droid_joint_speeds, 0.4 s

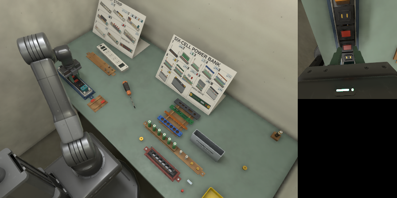R joints -68 49 81 0 50 -22, 321 472 880, 0 0 -100, 100 0 0, 32. Torso joints 471. Base. Camera 31 -435 1944, 39 38 -84, 70 -72 1

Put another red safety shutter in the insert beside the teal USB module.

[0.16, -0.26, 0.41, 0.00, -0.15, -0.16, 0.65, 0.000, 0.000, 0.000, 0.000]
